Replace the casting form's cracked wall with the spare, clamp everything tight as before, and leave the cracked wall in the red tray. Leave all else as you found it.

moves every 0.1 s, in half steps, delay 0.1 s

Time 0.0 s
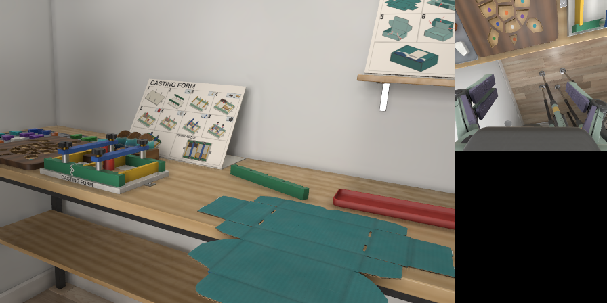C513 R329527513500600500577500436120e279507451

hold
B504498503
B513492510
B525483519
B537476528
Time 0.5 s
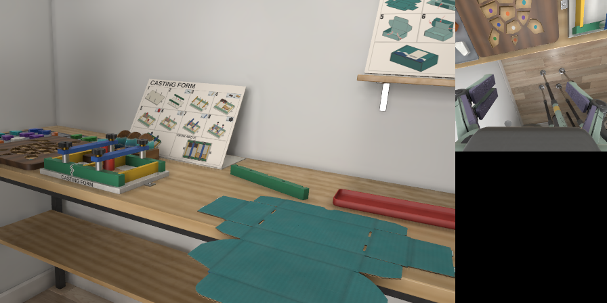C513 R330527515500600500579500438120e282507451

B546471535
B551468539
B552468540
B549470537
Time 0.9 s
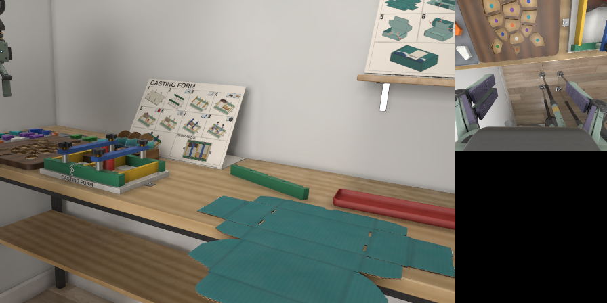C513 R336527523500600500584500446120e292507454

B542474532
B532480525
B520487516
hold
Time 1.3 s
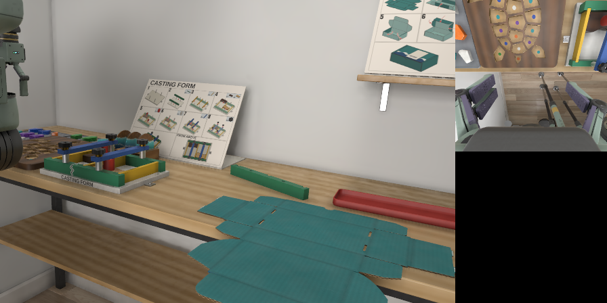C513 R341527531500600500589500454120e305507460

hold
R500500497500500500460 B500500500
R517504489500504500460
R543508480500508500460
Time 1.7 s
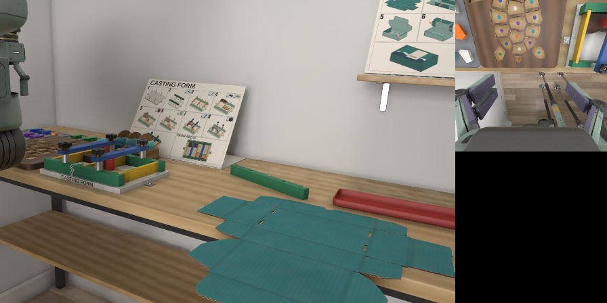C513 R341527531500600500589500454118e305507460

R563512464500516500460e499500498
R580514454500522500460e501500502
R591518451500530500460e506490501
R595518450499538498460e509488508
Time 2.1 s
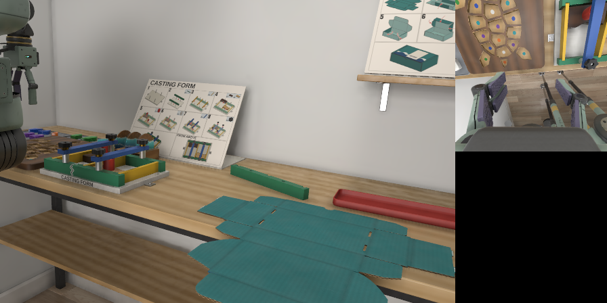C513 R356530523499600501582501443086e305508460

R596518447499542498466e510494520
R596518447499542498500e513500533
R596518447499544498500e517500539
R597518446499546498500e524498547
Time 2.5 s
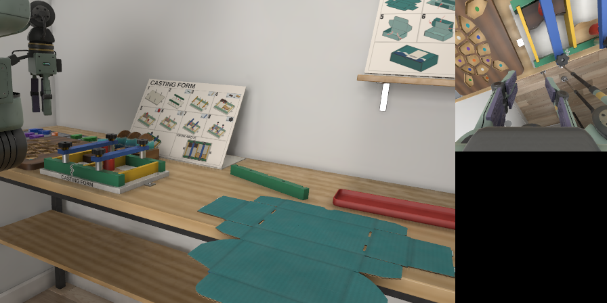C513 R376534512499600501561501421050e307506463

R594518449499544498500e530498555
R596518447499544498500e538504569
R594518449499542498500e545500572
R596520447499540498500e554490567
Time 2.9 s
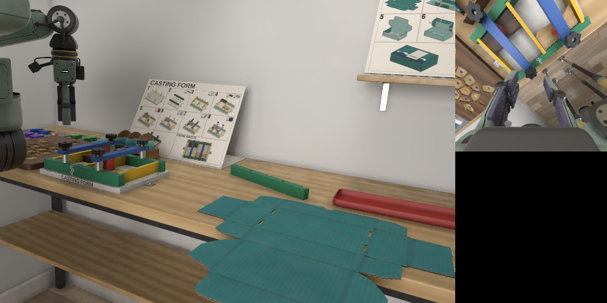C513 R399538500499600501529501404048e316505479

R594516449499532498500e561476557
R589514452499526498500e564474552
R574510461499518498500e560488552
R551506471499510498500e548508549
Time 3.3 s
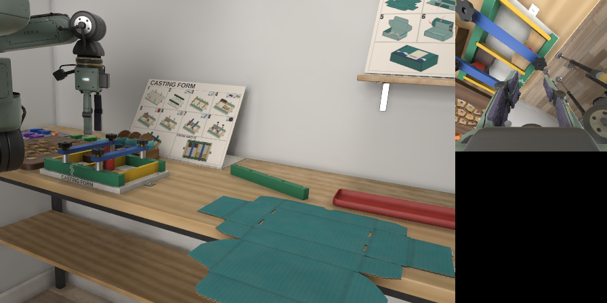C513 R416541491499600501511501401048e326501488

R528502484499506498500e528514534
hold
R501500502499500498500
hold
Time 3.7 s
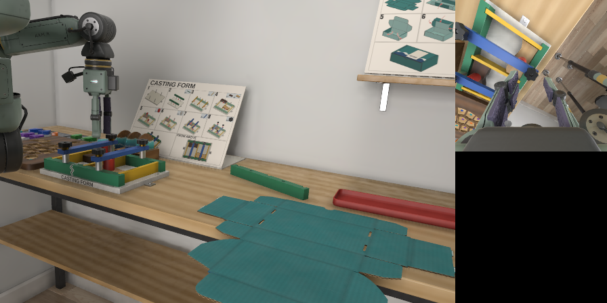C513 R420542488500600500508500400048e333502495

R500502500500498500500
R497512500500490500500
R496526498500480500500
R496542498500464500500e491518504
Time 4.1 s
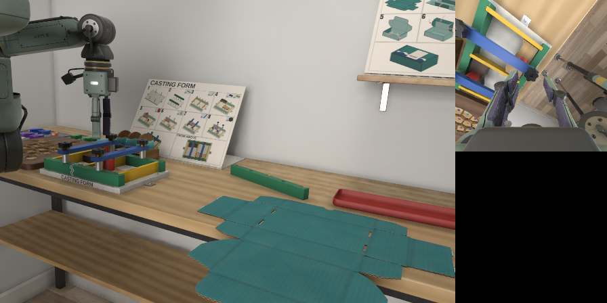C513 R420544488500600500515500401048e332502494

R496548498500452500500e490520507
R499544498500458500500e496522511
R499534498500468500500e498526514
R500518500e501522512
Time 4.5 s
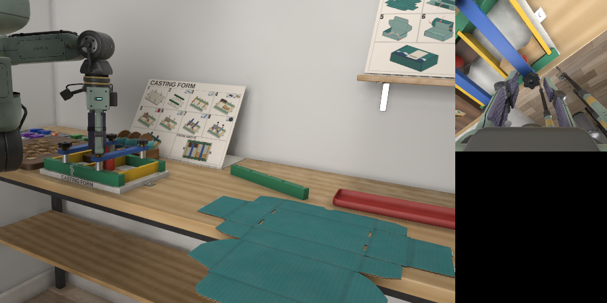C513 R420553488500600500543500410048e331507496

hold
R500500500500500500500
hold
R500500500500500500460
R500500500500500500460
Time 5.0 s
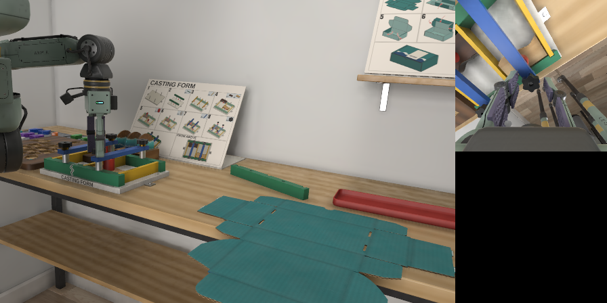C513 R420554488500600500545500411048e331508497

R500500500500500500460
R500500500500500500460
R500500500500500500463
hold
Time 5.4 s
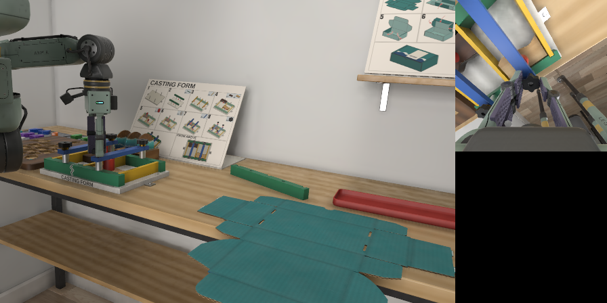C513 R420554488500600500545500411032e331508497

hold
hold
R500500500500498500500
R500500500500490500500
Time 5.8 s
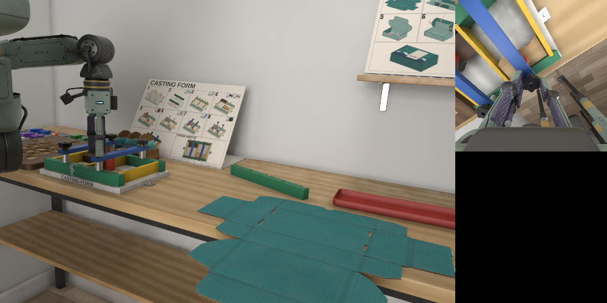C513 R420554488500600500545500411031e331508497

R500498500500472500500
R500498500500434500500e496484488
R500498500500398500500e499494496
R500498500500380500500e500502503
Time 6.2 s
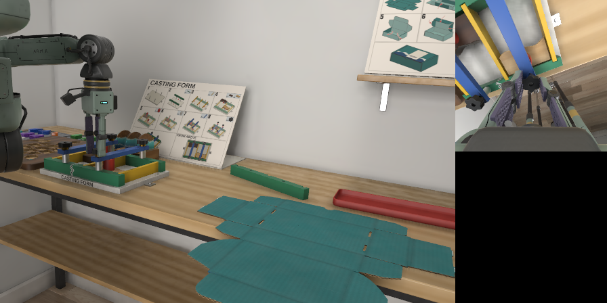C513 R420554488500600500579500439031e330506495

R498496501500380500500e502504503
R498496501500380500500e500500500
R498496501500378500500e500496497
R497496500500380500500e501502502
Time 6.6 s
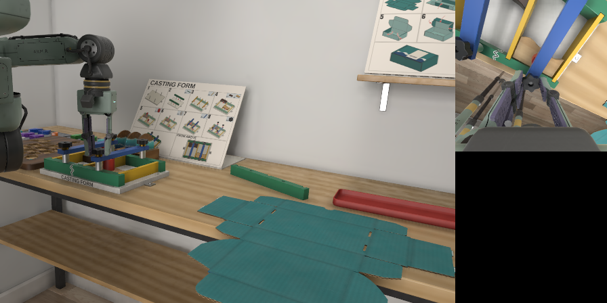C513 R420554488501600500599499511031e331506495

R497494500498378501500e499486488
R497494500498378501500e497478482
R497494500498388501500
R496494498498428501500e496468475
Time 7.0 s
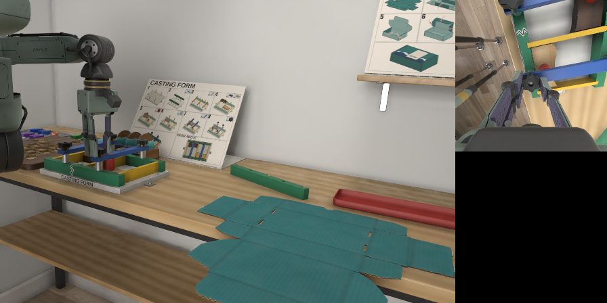C513 R420554488501600500555499583031e330504494

R496494498500472503500
hold
hold
R496494498498506501511
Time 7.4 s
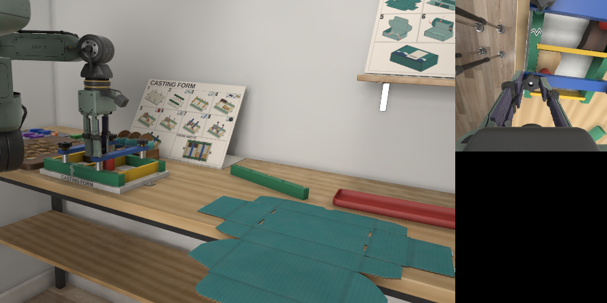C513 R420554488501600500536499593031e330500491

R496494498498520501500
R496494498501558502500
R500498500501594502500
R500502500500614500500
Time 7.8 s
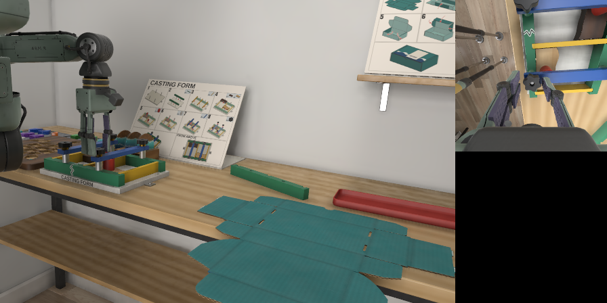C513 R420553488501600501560499580042e330504493

R500502500498618501500e519556541
R500500500500618500500e513524518
R500500500501618502500e505506506
R500500500500616500500e502504503
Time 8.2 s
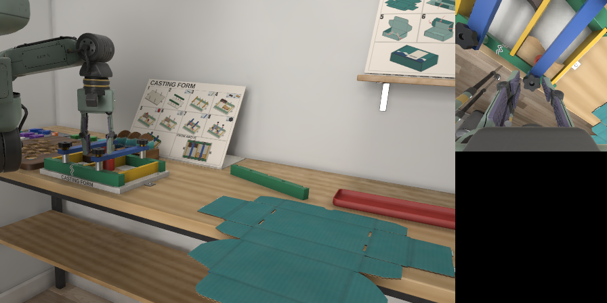C513 R420553488500600500600500495042e333515502

R500502500500618500500e501502502
R500502500500620500500e500500500
R500500500500618500500e499496498
R500500500500616500500e499498498
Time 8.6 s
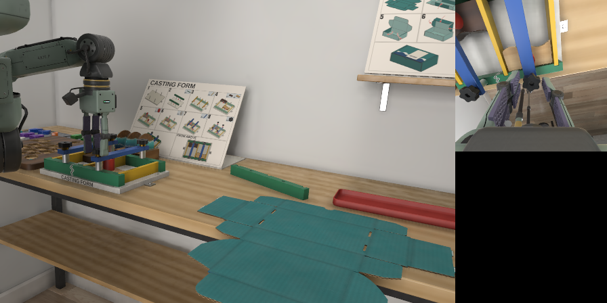C513 R420554488500600500562500422042e333516502

R500500500500618500500e500498500
R500500500500616500500e500498500
R500500500500618500500e501500502
R500502500500620500500e502504503
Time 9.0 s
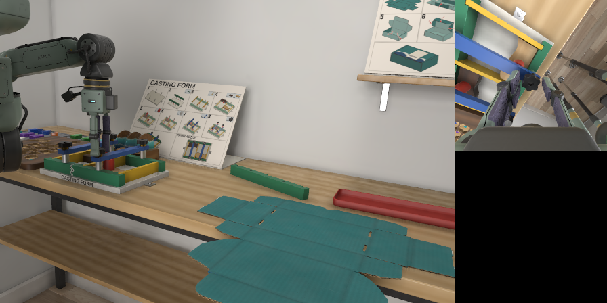C513 R420554488500600500481500402042e334516502

R500500500500620500500e500504503
R500500500500616500500e498502501
R500500500499616498500e499498498
R500500500499618498500e498498497
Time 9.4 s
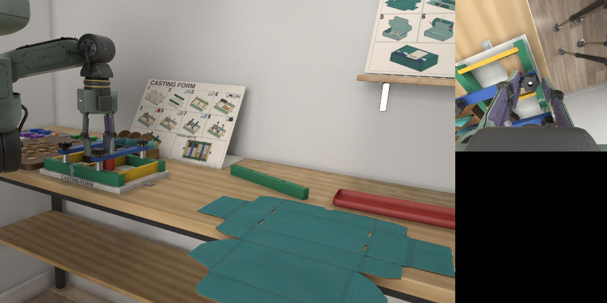C513 R420554488500600500413499450042e334516503

R500500500502620499500e499498498
R500500500502618499500e500500500
R500500500500620500500e501502502
R500502500500616500500e501504502
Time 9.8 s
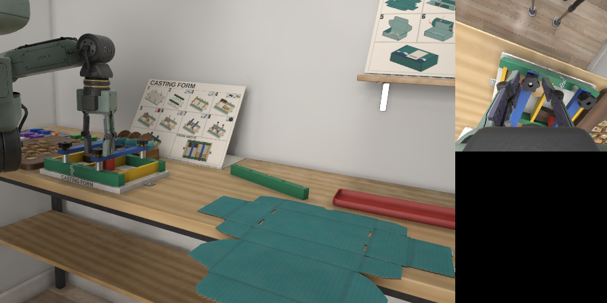C513 R420554488500600500406500534042e334516503

R500500500500610500500e500500500
R500500500500570500500e499496498
R500500500500528500500
hold
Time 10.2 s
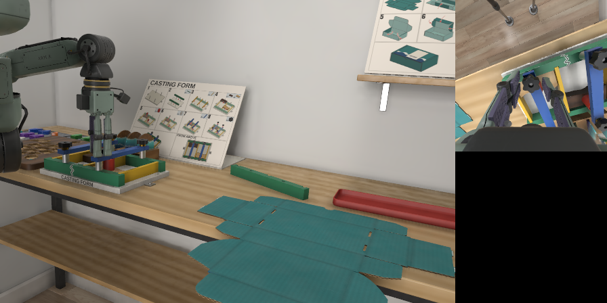C513 R420554488500600500436500577042e334516503

hold
R500500500500494500460
R500500500500482500460
R500500500500444500460e486464475
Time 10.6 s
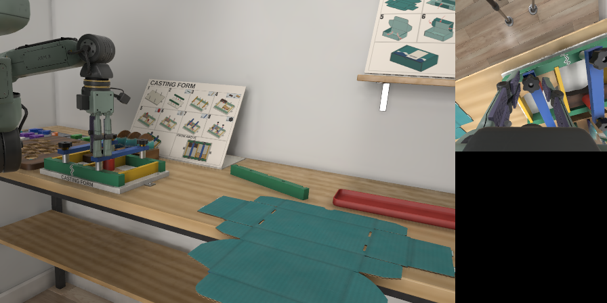C513 R420554488500600500432500573038e334515502

R500500500500406500462e480438455
R499498498500390500500e484450462
R500498500500386500500e494478482
R500498500500382500500e500500500
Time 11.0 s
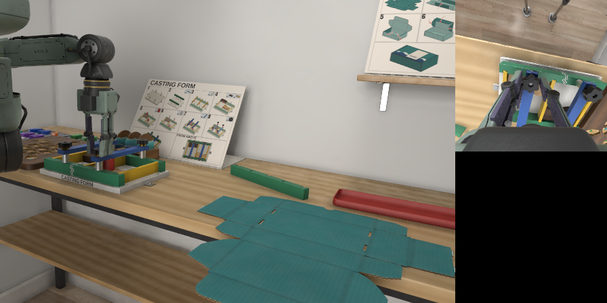C513 R420554488500600500400500508031e331506496

R500498500500382500500e501506504
R500498500500384500500e500504503
R497498500500382500500e500498497
R497498500500384500500e499496496
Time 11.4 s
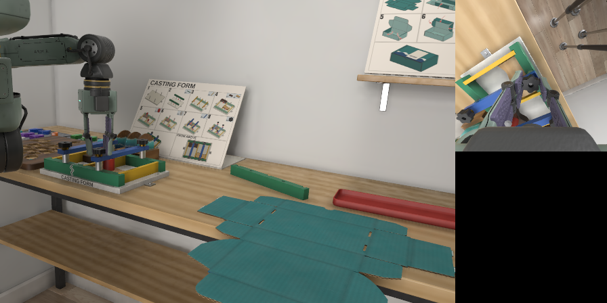C513 R420554488500600500421500439031e331507496

R497496500500382500500e498496497
R497496500498384501500e499498498
R497496500498382501500e499500498
R497496500498382501500e497502500
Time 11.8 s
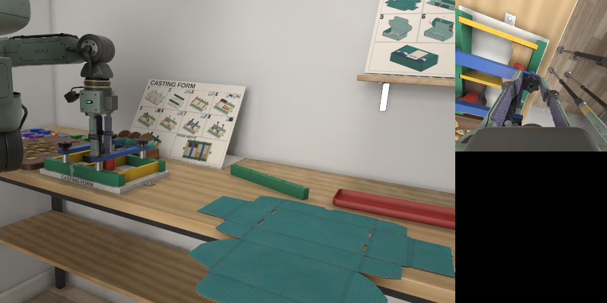C513 R420554488500600500494500400031e331506496

R496496498498382501500e497502500
R496496498498384501500e497500500
R496496498498384501500e498496497
R496496498498384501500e496494495
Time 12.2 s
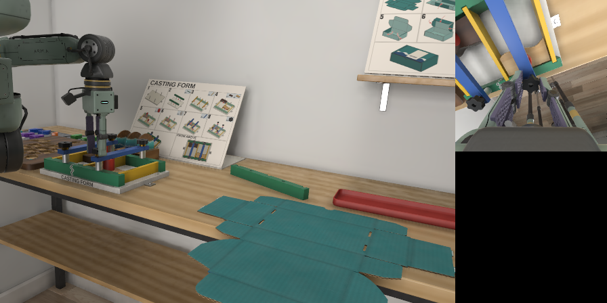C513 R420554488500600501579500438031e331506495

R496496498498384501500e497504502
R496496498500384500500e498508504
R498494497499384498500e498504501
R498494497499384498500e499500498
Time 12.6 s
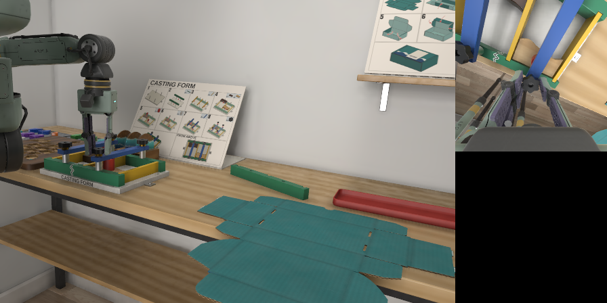C513 R420554488500600501600500508031e331506496

R498494497499384498500e498494494
R498494497499382498500e494478479
R498494497499392498500e493468470
R498494497499432498500
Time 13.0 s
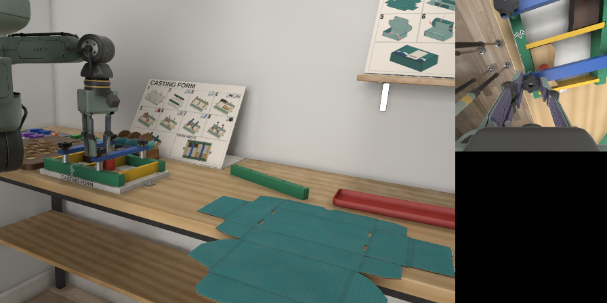C513 R420554488500600501560500580031e330504494

R499494496500474500500e498494494
hold
hold
R499494496500508500511
